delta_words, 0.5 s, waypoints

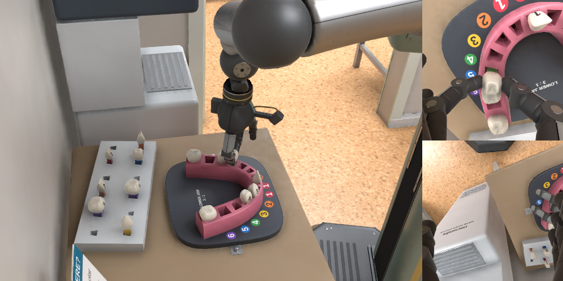R 153 519 1007, 0 100 0, -12 0 -99, 126, tips 0 -75 145, 23 74 147, 0 74 147, -23 74 147. L 60 707 829, -1 100 1, -34 0 -94, 16, tips 0 17 144, 23 -78 145, 0 -17 146, -23 -78 145. Camera 790, 1 63 78, 100 -2 0

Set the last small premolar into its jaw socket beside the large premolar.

R right 0 L down 14 cw 1 close 15t500478490i500500500m500533482r500500500
